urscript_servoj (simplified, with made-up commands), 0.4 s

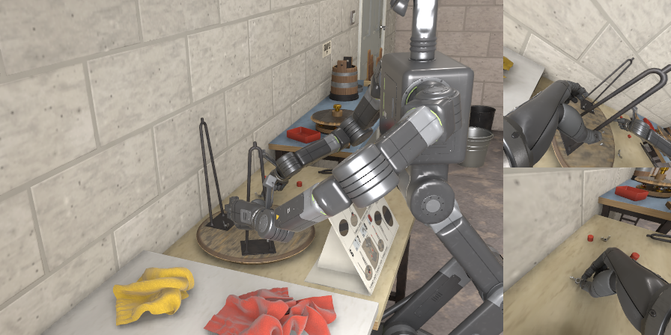R joints 15 41 -43 95 -6 -91 151, 434 -392 19, 52 -11 -85, -20 -98 0, 0, tips 15 38 124, 16 52 126, 6 43 73, -10 40 65, -21 39 58. L joints 81 54 -121 96 47 29 108, 452 105 218, -19 -95 -23, -98 19 4, 80, tips 15 1 124, 21 -94 125, 4 -94 126, -13 -95 122, -27 -95 107. Torso joints 331. Base. Camera 381 1360 818, 5 -93 -37, -100 -4 -4
right: servoj([0.2694, 0.7104, -0.7462, 1.6569, -0.1059, -1.5952, 2.6428])
right: rq_move(255)
right: set_thumb([0.015, 0.038, 0.124])
right: set_index([0.016, 0.052, 0.126])
right: set_middle([0.006, 0.043, 0.073])
right: set_ring([-0.010, 0.040, 0.065])
right: set_little([-0.021, 0.039, 0.058])
left: servoj([1.4116, 0.9376, -2.1204, 1.6812, 0.8116, 0.5100, 1.8852])
left: rq_move(43)
left: set_thumb([0.015, 0.001, 0.124])
left: set_index([0.021, -0.094, 0.125])
left: set_middle([0.004, -0.094, 0.126])
left: set_ring([-0.013, -0.095, 0.122])
left: set_little([-0.027, -0.095, 0.107])
set_torso([0.331])
set_base([0.000, 0.000, 0.0000])

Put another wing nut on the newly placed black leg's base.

right: servoj([0.2700, 0.7193, -0.7427, 1.6851, -0.1005, -1.6114, 2.6311])
right: set_thumb([0.016, 0.044, 0.123])
right: set_index([0.017, 0.046, 0.124])
right: set_middle([0.006, 0.043, 0.068])
right: set_ring([-0.010, 0.041, 0.061])
right: set_little([-0.020, 0.039, 0.056])
left: set_ring([-0.013, -0.094, 0.122])
set_base([0.000, 0.000, 0.0002])
